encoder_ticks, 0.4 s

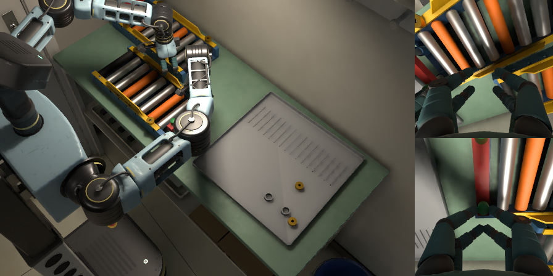R joints 87 6 -97 56 91 -81 -41, 565 -18 113, 1 1 -100, -2 100 1, 14, tips 19 -16 130, 19 14 131, -19 5 128, -19 -7 128. L joints 103 24 -114 72 -73 76 107, 565 139 155, 0 0 -100, 45 89 0, 34, tips 19 25 131, 19 -25 131, -19 -24 131, -19 25 131. Torso joints 726. Base. Camera -17 -666 1264, 37 38 -85, 72 -69 0
3035,2111,945,2684,3083,1124,1585,14,19,-16,130,19,14,131,-19,5,128,-19,-7,128,3217,2323,754,2869,1219,2916,3263,34,19,25,131,19,-25,131,-19,-24,131,-19,25,131,726,0,0,2048

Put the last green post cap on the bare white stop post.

3046,2110,951,2684,3089,1106,1583,26,19,-23,131,19,23,131,-19,15,128,-19,-15,128,3217,2323,754,2869,1219,2915,3263,34,19,25,131,19,-25,131,-19,-25,131,-19,25,131,726,0,0,2048
